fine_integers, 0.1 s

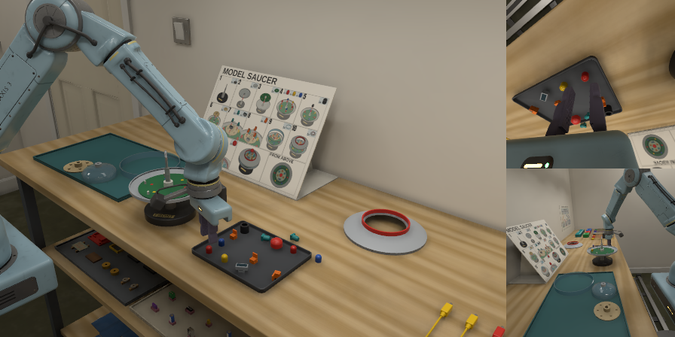R 396 -369 52, 0 0 -100, 26 97 0, 24. Base. Camera -129 -993 552, 67 62 -41, 68 -73 0
39629,-36937,5178,4043,31153,21,2409,0,0,0

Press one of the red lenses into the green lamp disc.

39655,-36926,5178,4040,31152,5,2409,2,-2,0
